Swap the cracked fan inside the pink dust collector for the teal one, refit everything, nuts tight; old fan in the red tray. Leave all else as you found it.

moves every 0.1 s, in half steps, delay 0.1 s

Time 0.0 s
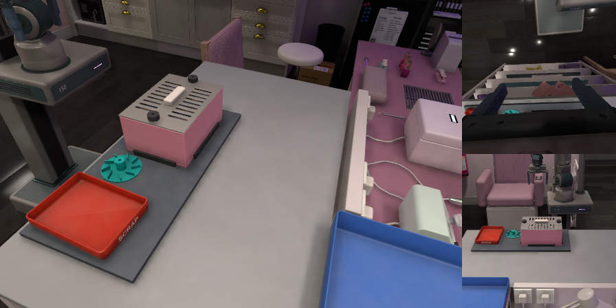C541 R388571442500600500530500595110e330491505

hold
B505500497
B518500491
B534499482
B548499474
B554499472
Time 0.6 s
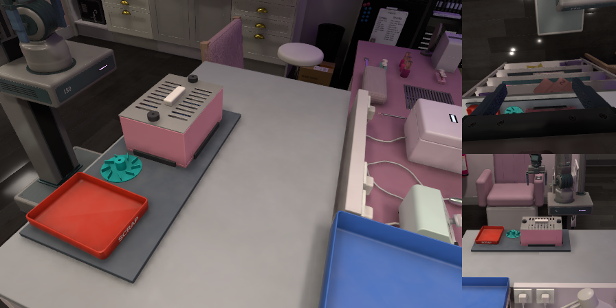C541 R394571437500600500533500594110e336491503

B552499474
R499500499 B542499477
B527499485
R496498502 B513500496
B512500505
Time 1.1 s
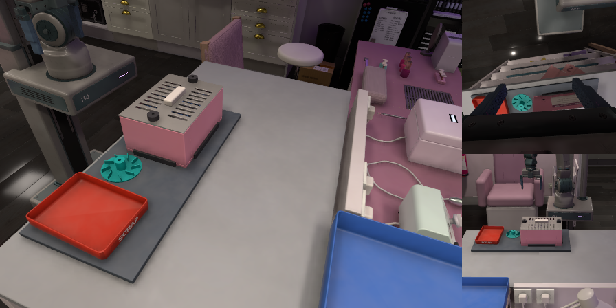C541 R408571424500600500541500591110e357491494

B525500510
B541500514
B552501516
B555501517
B550501515
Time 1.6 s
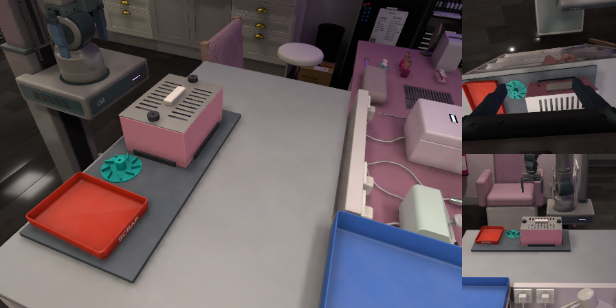C541 R427571420500600500537500593110e371491488

B538500510
B522500506
hold
hold
hold
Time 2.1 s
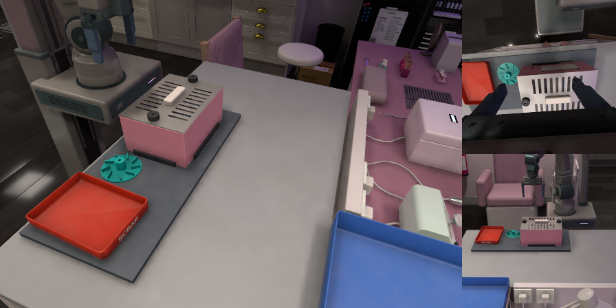C541 R443571416500600500534500594110e387491482

hold
hold
hold
R504502496500540500460
R508506491500580500460
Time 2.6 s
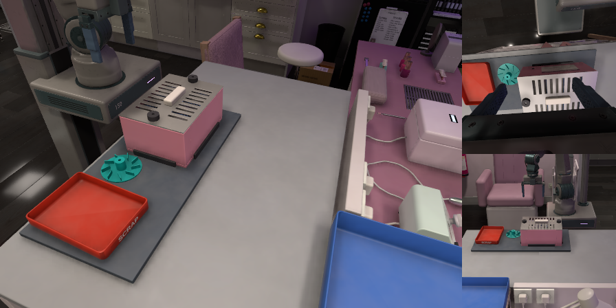C541 R442571417500600500536500593110e387491482

R514508488500598500460
R517510485500598500468
R519512480500598500500
R523516475500598500500
R528518474500600500500
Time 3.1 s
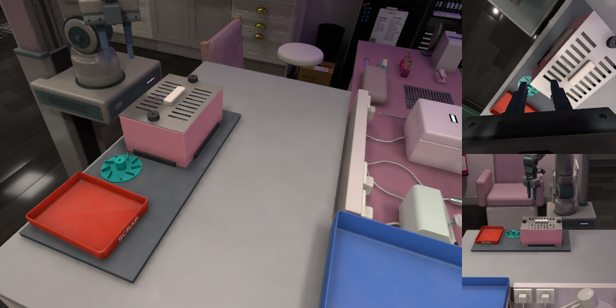C541 R446573412500600500595500532038e396491482

R529518472500600500500
R530518471499598499500
R529518470499598499500
R528518471500598500500e565512490
R530520471500600500500e569516491
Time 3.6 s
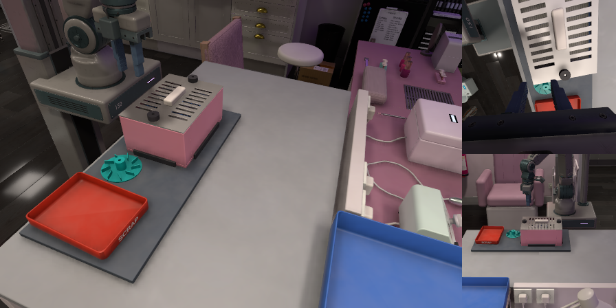C541 R454578405500600500584500446038e412492479

R530520471500600500500e569518491
R528518471500598500500
R525516474499598499500
R524516478497598500500
R518512481500598500500
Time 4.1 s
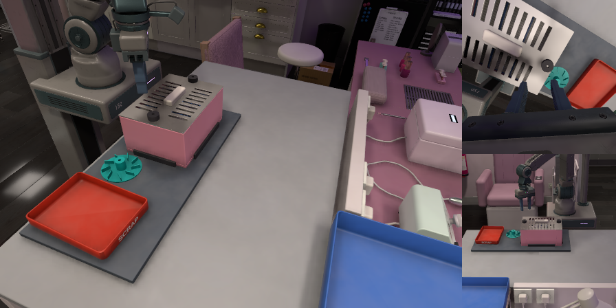C541 R461583398500600500511500401038e429497476

R515510484500598500500
R512508487500600500500
R510504493499594499500
R504502496499560499500
hold
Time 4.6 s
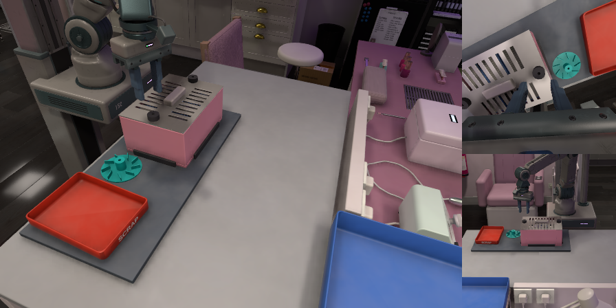C541 R465585395500600499433500426038e442503477

hold
hold
R503524500
R504548498501500501500
R504562498
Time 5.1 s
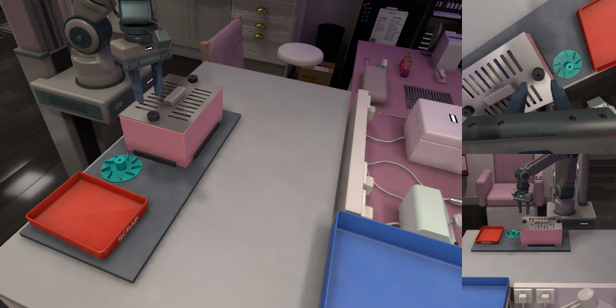C541 R465588395500600499430500429038e444503477

R503560500
R500546500
R500532500
R500516500
R499506501
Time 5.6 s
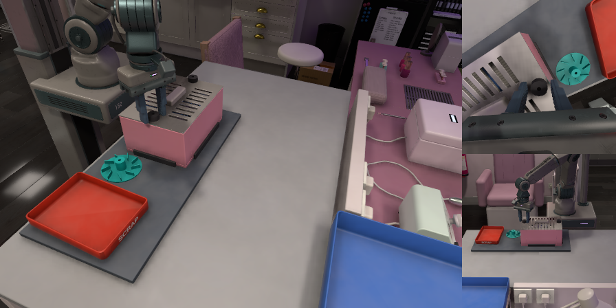C541 R465600394500600500430500429038e449507474

hold
hold
R500500500500500500462
hold
hold
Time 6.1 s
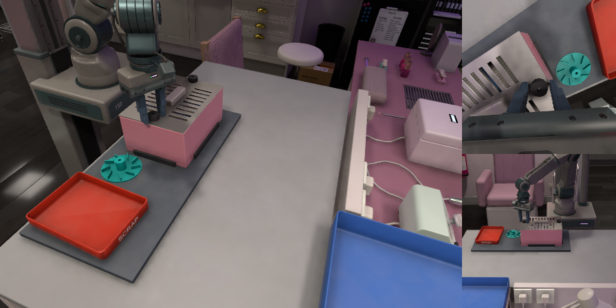C541 R465601394500600500430500429026e449507474

hold
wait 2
R500500500500456500500
R500500500500412500500
R500500500500390500500
R500500500500390500500
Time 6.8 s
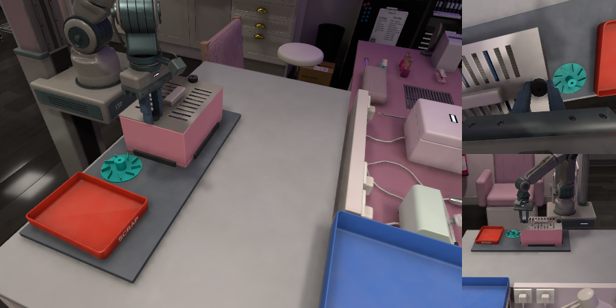C541 R465601394500600500463500407025e446506472

R501500501500390500500
R501500501500390500500
R501500501500390500500
R501500501500390500500
R501500501500390500500
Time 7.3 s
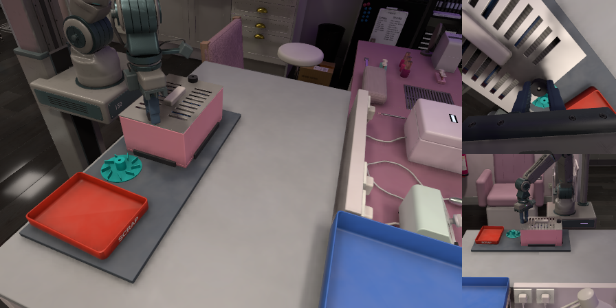C541 R465601394500600499557500418025e438502468

R501500501500390500500
R501500501500390500500
R501500501500390500500
R500500503501390501500
R500500503501390501500
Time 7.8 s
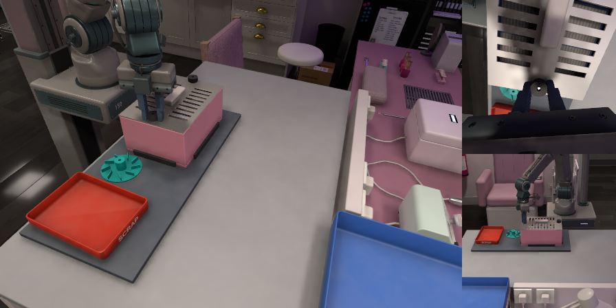C541 R465601394500600499600500503025e432500464

R500500503501390501500
R500500503501390501500
R500500503501390501500
R500500503501390501500
R500500503501390501500
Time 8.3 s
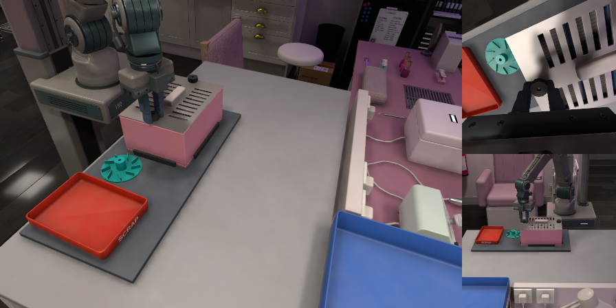C541 R465600394500600499544500590025e426499461

R500500503501390501500
R499500501501390501500
R499500501500390500500e493498496
R499498501499390501500
R499498501499390501500
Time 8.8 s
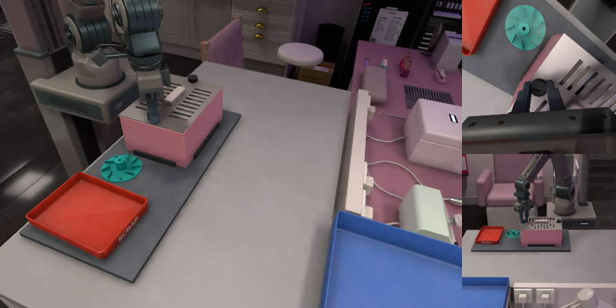C541 R465600394500600500457500590025e424499459

R499498501500392500500
R497498500500392500500
R497498500500390500500
R499498499500390500500
R500498500500390500500
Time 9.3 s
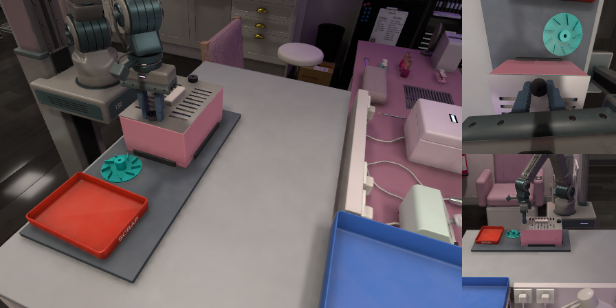C541 R465600394500600500401500514025e421499457

R500498500500398500500
R500498500501434499500
R500498500501474499500
hold
hold
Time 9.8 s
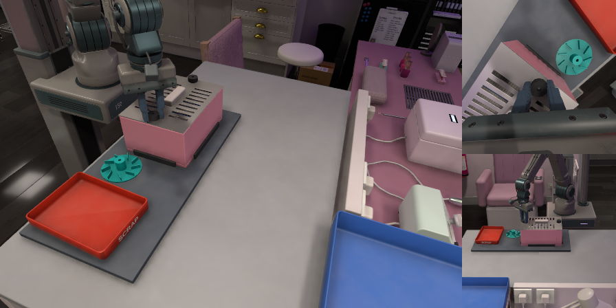C541 R465600394500600500410499457025e418499455

R500498500500500500512
hold
hold
R500502500501500499500
R501502501501508499500
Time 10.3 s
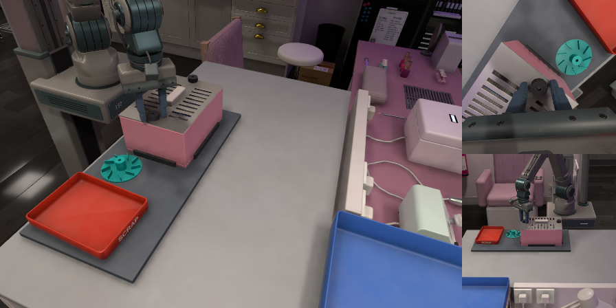C541 R465600394500600499410499457037e418499456

R501500501500544500500
R501500501500584500500
R500500500500606500500
R500500500500610500500
R500500500500610500500
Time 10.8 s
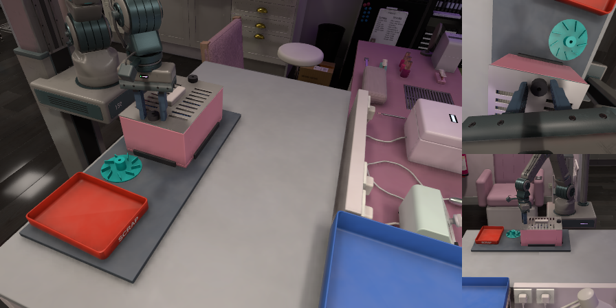C541 R465600394500600500401500515037e420499457

R500500500500610500500
R500500500499610501500
R500500500499610501500
R500500500500610500500
R500500500500610500500
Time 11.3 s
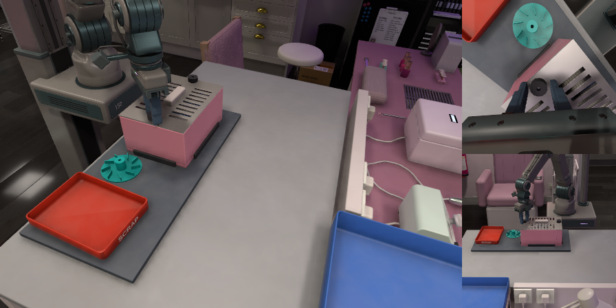C541 R465600394500600499458501591037e423499459

R500500500500610500500
R500500500500608500500
R499500501500610500500
R500500500500610500500
R500500500500610500500
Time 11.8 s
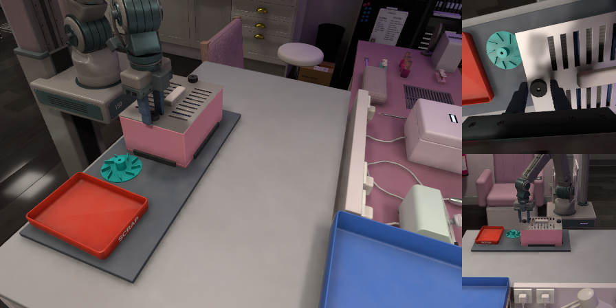C541 R465600394500600500553500585037e427499461

R500498500500610500500
R500498500500610500500
R500500500500610500500e523506514
R500502500500610500500
R500500500500610500500
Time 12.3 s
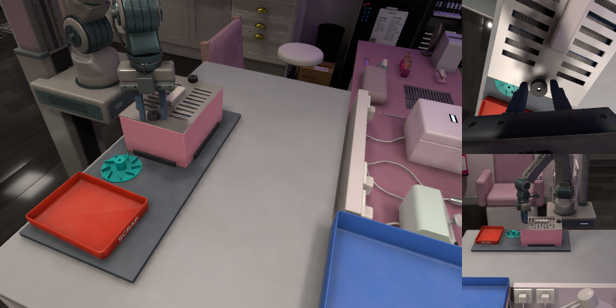C541 R465600394500600500600500502037e431500464

R500498500500610500500
R500500500500610500500
R500502500500610500500
R500500500499610501500
R499498499499608501500
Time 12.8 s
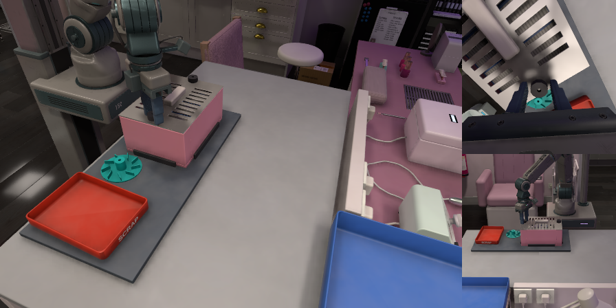C541 R465600394500600500548500412037e438502468

R500500500500608500500
R500500500500610500500
R500500500500610500500
R500500500500610500500e540518522
R499500499500602500500
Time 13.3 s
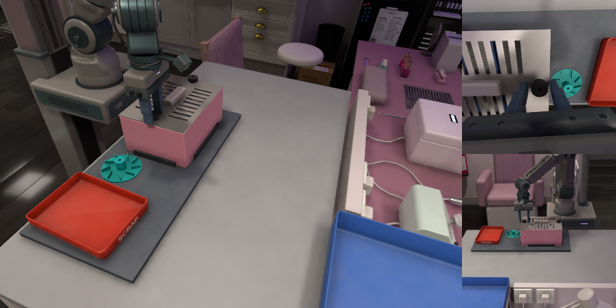C541 R465600394500600500463500407037e444505471

R500500500500566500500
R500500500500526500500
hold
R500500500499500501463
hold
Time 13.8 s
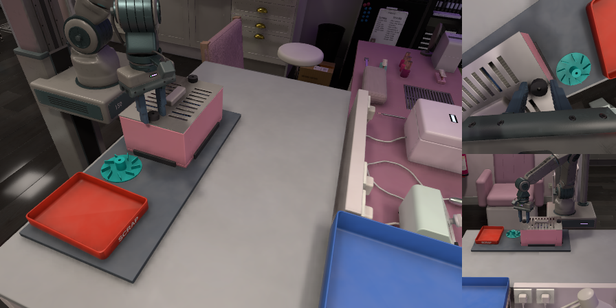C541 R465600394500600500430500429036e450507474

hold
hold
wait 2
R500500500500456500500
R500500500500412500500
R500500500500390500500
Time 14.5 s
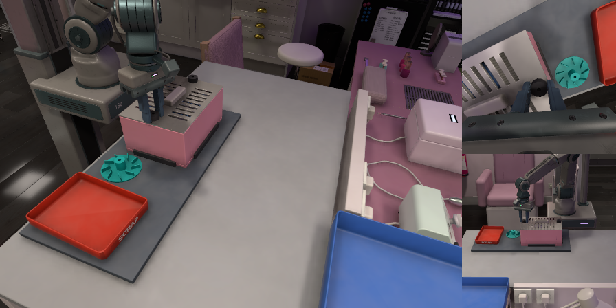C541 R465600394500600500445500416027e449507473

R501500501500390500500
R501500501500390500500
R501500501500390500500
R501500501500390500500
R501500501500390500500
